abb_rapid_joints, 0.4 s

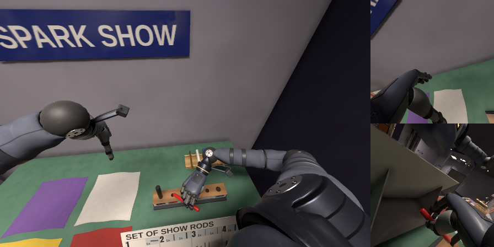R joints 17 61 -50 111 117 -68 -88, 266 -161 947, -25 35 -90, -30 86 42, 10, tips 15 33 125, 22 60 127, 4 57 126, -13 50 122, -28 52 109. L joints 89 28 -76 113 57 -97 79, 518 48 1204, 0 0 -100, -100 0 0, 96, tips 15 12 123, 21 -106 124, 4 -106 125, -13 -107 122, -28 -104 102. Torso joints 830. Base. Head -30 40. Camera 124 -43 1552, 66 -39 -64, -50 -86 0
T_ROB_R: MoveAbsJ [16.6,60.8,-49.5,111.4,117.0,-67.6,-88.0], vmax, fine, tool0;
T_ROB_R: g_MoveTo 10.2;
T_ROB_R: Set_thumb [15.2,33.2,125.1];
T_ROB_R: Set_index [21.5,59.5,126.8];
T_ROB_R: Set_middle [3.9,57.3,125.5];
T_ROB_R: Set_ring [-12.8,50.4,121.5];
T_ROB_R: Set_little [-27.8,52.4,109.0];
T_ROB_L: MoveAbsJ [89.0,28.0,-76.3,113.3,57.3,-97.4,79.1], vmax, fine, tool0;
T_ROB_L: g_MoveTo 96.0;
T_ROB_L: Set_thumb [15.1,12.0,123.1];
T_ROB_L: Set_index [21.1,-105.7,124.2];
T_ROB_L: Set_middle [4.0,-106.2,125.3];
T_ROB_L: Set_ring [-12.5,-106.9,121.6];
T_ROB_L: Set_little [-28.1,-104.4,102.2];
Set_torso [830.5];
Set_base [0.0,0.0,0.0];
Set_head [-30.3,40.0];

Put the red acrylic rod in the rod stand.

T_ROB_R: MoveAbsJ [15.4,61.3,-49.1,110.6,123.6,-60.1,-77.6], vmax, fine, tool0;
T_ROB_R: g_MoveTo 0.0;
T_ROB_R: Set_thumb [15.9,47.2,120.9];
T_ROB_R: Set_index [20.8,50.6,124.0];
T_ROB_R: Set_middle [4.3,51.8,123.0];
T_ROB_R: Set_ring [-12.7,49.7,121.2];
T_ROB_R: Set_little [-27.7,52.3,109.0];
T_ROB_L: MoveAbsJ [89.1,28.0,-76.2,113.3,57.4,-97.5,79.0], vmax, fine, tool0;
